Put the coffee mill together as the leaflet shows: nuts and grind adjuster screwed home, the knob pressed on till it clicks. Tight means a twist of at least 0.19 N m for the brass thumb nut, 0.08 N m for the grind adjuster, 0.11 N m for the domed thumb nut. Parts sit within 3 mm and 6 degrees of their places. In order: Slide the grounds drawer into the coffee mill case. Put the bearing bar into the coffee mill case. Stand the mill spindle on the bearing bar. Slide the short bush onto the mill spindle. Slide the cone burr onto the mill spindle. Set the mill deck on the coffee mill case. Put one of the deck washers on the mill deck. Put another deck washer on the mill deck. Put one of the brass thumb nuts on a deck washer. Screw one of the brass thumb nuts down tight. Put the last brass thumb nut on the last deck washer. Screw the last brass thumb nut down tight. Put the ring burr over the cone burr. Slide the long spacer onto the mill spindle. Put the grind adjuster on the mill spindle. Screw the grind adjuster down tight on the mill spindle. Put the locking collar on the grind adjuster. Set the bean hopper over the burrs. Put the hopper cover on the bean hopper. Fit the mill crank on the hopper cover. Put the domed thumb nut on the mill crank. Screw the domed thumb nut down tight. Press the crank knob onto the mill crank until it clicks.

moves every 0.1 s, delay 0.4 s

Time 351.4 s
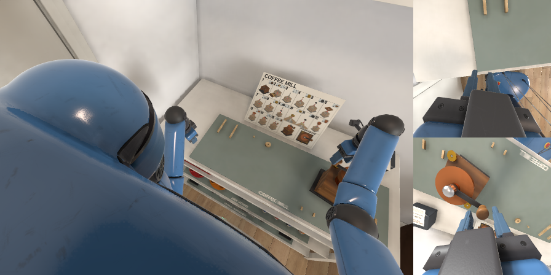C557 R637660327504600500401504491045e590619262 L483679364519596518568500426023e469652279

R528498446503500494500
R528498446503500495500
R528498446502500496500
R528499447501500496500
R526499451500500497500
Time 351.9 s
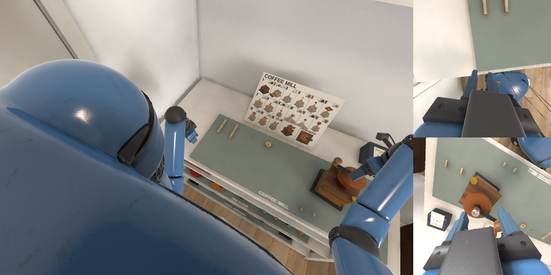C557 R649656304511599505401511491070e591630247 L483679364519596518568500426023e469652279

R522499457500500498500
R515499469
R509499482
R504500492
R501500498
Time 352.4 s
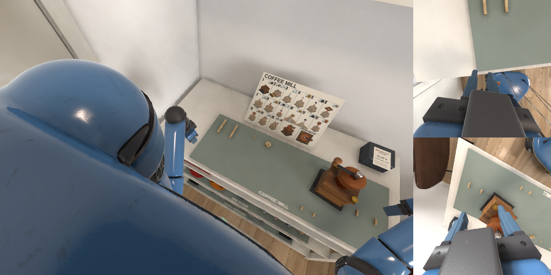C557 R665655275518598508402519491070e594635232 L483679364519596518568500426023e469652279

R500500500499500500500
hold
hold
hold
hold
